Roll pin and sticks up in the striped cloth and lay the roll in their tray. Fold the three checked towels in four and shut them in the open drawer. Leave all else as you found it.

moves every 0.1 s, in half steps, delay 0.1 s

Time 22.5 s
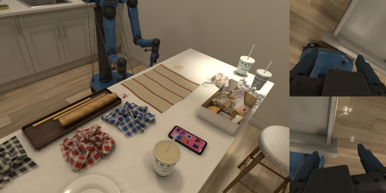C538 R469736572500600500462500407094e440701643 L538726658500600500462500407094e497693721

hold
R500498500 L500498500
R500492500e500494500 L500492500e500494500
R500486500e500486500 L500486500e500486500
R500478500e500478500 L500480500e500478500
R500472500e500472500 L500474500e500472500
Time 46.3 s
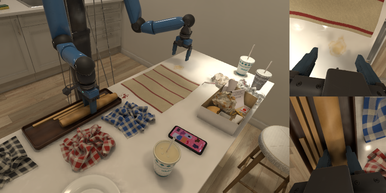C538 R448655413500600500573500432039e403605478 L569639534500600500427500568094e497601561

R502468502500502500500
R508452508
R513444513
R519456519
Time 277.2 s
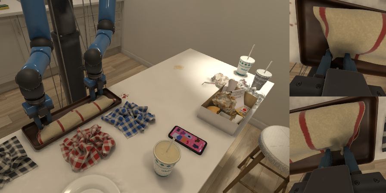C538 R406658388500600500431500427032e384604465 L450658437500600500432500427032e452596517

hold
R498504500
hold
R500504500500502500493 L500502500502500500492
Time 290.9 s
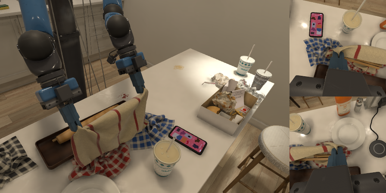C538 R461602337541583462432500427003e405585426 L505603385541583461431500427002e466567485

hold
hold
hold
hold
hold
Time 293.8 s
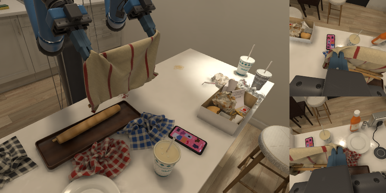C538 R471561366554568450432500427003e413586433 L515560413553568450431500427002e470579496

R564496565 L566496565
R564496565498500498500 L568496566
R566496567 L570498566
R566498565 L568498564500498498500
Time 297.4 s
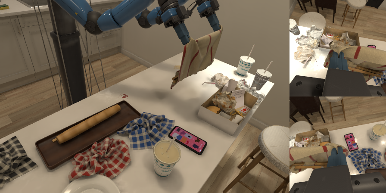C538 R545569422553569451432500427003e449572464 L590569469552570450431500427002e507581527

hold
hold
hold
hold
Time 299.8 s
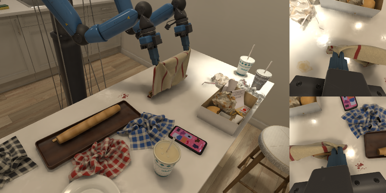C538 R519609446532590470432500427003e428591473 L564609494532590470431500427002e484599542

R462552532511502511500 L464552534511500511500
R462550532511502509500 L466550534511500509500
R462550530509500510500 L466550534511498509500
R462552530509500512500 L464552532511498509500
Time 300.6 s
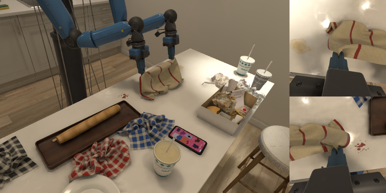C538 R504631461518597484432501427003e416598476 L548631508516597483431499427002e470604550

R462556530509500512500 L466556534513500509500
R462556532511500509500 L466556534513500509500
R462554532509502510500 L466554532511498509500
R462552532509502512500 L466550532511498509500
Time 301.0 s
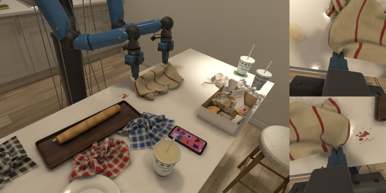C538 R497642467511599491432501427003e412600477 L541642514510599490431500427002e465605552

R464546530509500512500 L466544532510500507500
R465538528509500510500 L468538532508500508500
R465532528 L470532530506500506500
R467528528504500506500 L471528528504500504500
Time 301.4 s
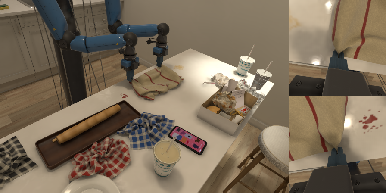C538 R489653475504600497432501427003e406602478 L533652522502600497432499427002e458605555

R469522524504500506500 L473524527504500504500
R475516519 L479516521504500502500
R483510513502500502500 L485510515504500502500
R488506507 L492504508
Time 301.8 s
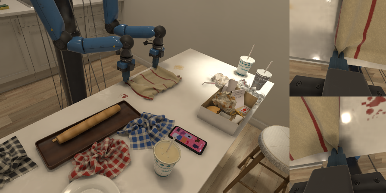C538 R483657480501600500432501427003e403603479 L528657527500600499432499427002e454606557

R494504500500500502500
hold
R498500498
hold
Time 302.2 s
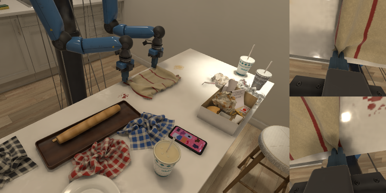C538 R483657480501600501432501427003e403603479 L527657528499600499432499427002e454606557

hold
hold
R498500498498500502514 L502502500502500498515
R496504496498500502509 L504504502502500498510
R494508492500502500537 L506508504500500500538
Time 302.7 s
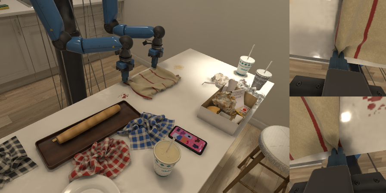C538 R483657480500600500432500427003e403603479 L527657528500600500432500427002e453606557

R491508486 L510508507
R489504483 L515504509
R489500483 L517502509
R487500479 L521500513
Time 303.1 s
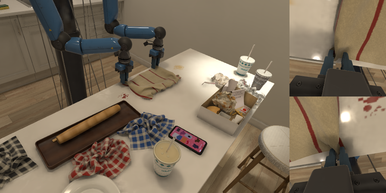C538 R481659477500600500431501427020e401603478 L530659529500600499432499427037e455606557

R482502473 L525500519
R476500469 L529500524
R472500465 L534500530
R470500464 L536500532
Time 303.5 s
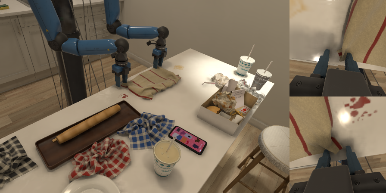C538 R477659471500600500431501427040e396604477 L536659534500600499432499427040e460605556

R474500465 L531498526
R482494471 L527494521
R491474476 L525476513
R497454480 L522454505
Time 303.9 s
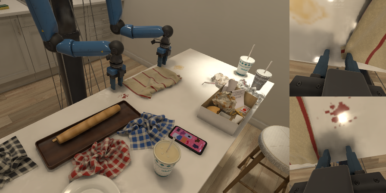C538 R472658464500600501431501427040e393605476 L542658540499600499432499427040e465605555

R499448478498500500500 L518446499500500498500
R497450476496500498500 L514448493498500496500
R493454474496500496500 L511452489496500494500
R488458471496500496500 L511454487496500494500
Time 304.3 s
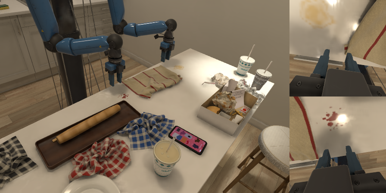C538 R471646459502600499432500427040e393605476 L546647539502600498432500427040e469604555

R486460467496500496500 L509456485494500494500
R484462465494500494500 L507458484494500494500
R482464461494500494500 L505460480494500494500
R480466457496500496500 L505460478494500492500
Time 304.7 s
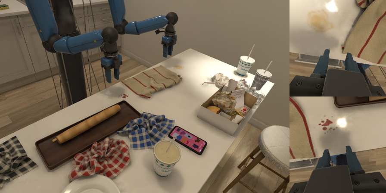C538 R468638452506600495432500427040e391605475 L548637535507600494432500427040e470604554

R476470455496500496500 L503462476494500494500
R474472455494500496500 L501466474494500494500
R476478463496500496500 L499474476496500494500
R482486473496500496500 L497482482496500496500
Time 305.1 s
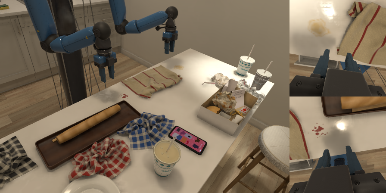C538 R463631442509599492432500427040e389605474 L549629530512599489432500427040e471604553

R491492484 L498490492
hold
hold
hold
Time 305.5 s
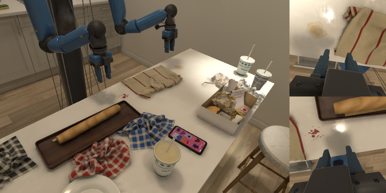C538 R461630439511599490432500427040e389605474 L548627528513598488432500427040e471604553

R493500486500500500480 L489500483500500500479
R486500471 L476500461
R479500453502500502500 L461500440502500500500
R475502441 L452500427502500502500
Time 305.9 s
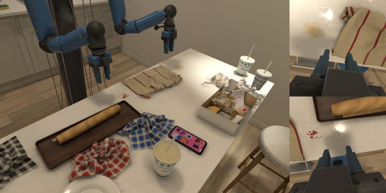C538 R459630435510599491432500427040e389605473 L545627523513598488432500427031e469604552

R475502437 L450500421
R475502437 L450502421
R473502439 L450504423500500502500
R473502441500500502500 L450504423
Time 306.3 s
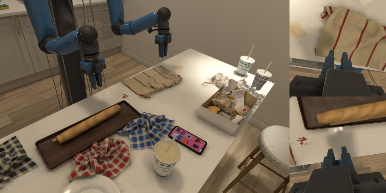C538 R453630421510599492432501427020e390605470 L534628505512599489432501427019e466604549

R475502441 L452504425500500502500
R475502441 L454504424
R473504443 L454502424
R473504443500500502500 L454504426500500502486
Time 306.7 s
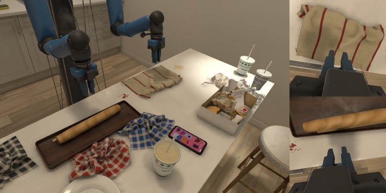C538 R448631410509599492432501427020e391604466 L525629491511599490432501427019e465604546

R473504445 L456504428
R475502445500500502486 L458504430500500502500
R475504447 L458504432
R475504447 L458506430500500504500
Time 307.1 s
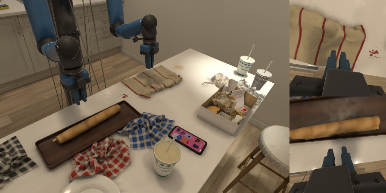C538 R442632396508599493432500427020e393602459 L514630473510599491432501427001e466602538

R473504449500500502500 L458506432502500504500
R473504449502500502500 L460506432502502504500
R473506451 L460508434
R473506451500502502500 L460508434502500502500
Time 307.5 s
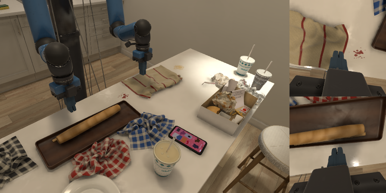C538 R436633384507600494432501427002e394601452 L505632457508599493431500427001e467599528

R473506453500502504500 L460508436502500504500
R475506453502500502500 L462508436
R475506453502500502500 L462510436502500502500
R474508455 L463510438502500502500
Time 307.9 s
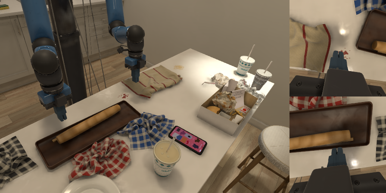C538 R430635374506600496431501427002e395598445 L496634443506600495432500427001e467595517

R474510455500500502500 L465510440500500504500
R476510457502500502500 L467512440500500504500
R476508457502500502500 L467512440502500502500
R476508459500500502500 L467510444502500502500
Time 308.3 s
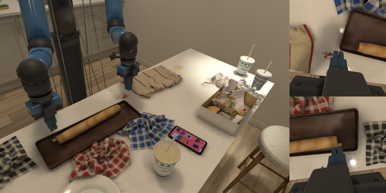C538 R425637364504600497431501427002e395595438 L489637429504600497432500427001e466588506

R480508467500500502500 L474508455
R485506479 L480506467500500502500
R491500490 L491504484
hold
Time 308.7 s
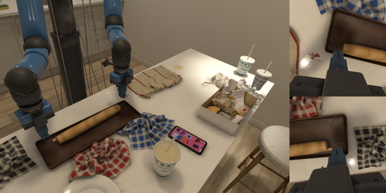C538 R421639357503600498431501427002e394592434 L484639420503600498432501427001e465583499

L500498502
hold
R500500500
hold
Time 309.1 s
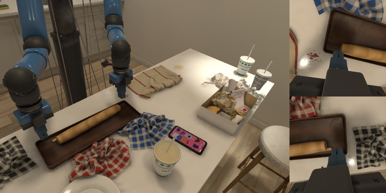C538 R421639357503600497432500427002e394593434 L484638420503600498432500427001e465583499

R498506502500500502500 L502506502
R494516506502500502500 L504518506500500502500
R491530513502500502500 L507530510502500504500
R487540515502500502500 L509540512
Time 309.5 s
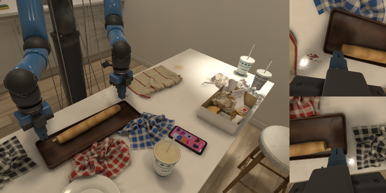C538 R420641358502600499432500427002e394593435 L484641421502600498432500427001e466584500

R487544515502500504500 L509546510502500502500
R489542511 L504544506502500502500
R492540508 L500538502
R494536506 L498536502
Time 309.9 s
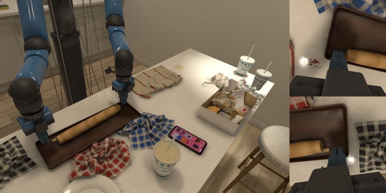C538 R418651361500600500432500427002e393595437 L486651422500600500432500427001e467583500

R496528504500500500500 L498530502
R498520502 L498520502
R498512500 L500510502
hold
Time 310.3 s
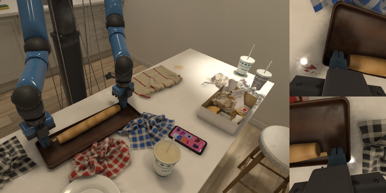C538 R417657362500600500432500427002e393595438 L485657423500600500432500427001e467583499

hold
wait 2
R498498504 L494500504
R494498506 L488500509
R488500509 L485500513
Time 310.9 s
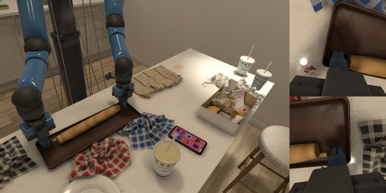C538 R416657362500600500432500427002e392595439 L485657423500600500432500427001e466584500

R487500513 L481500517
R485498513 L479498517
R485498511 L479498519
R485500513 L479500517
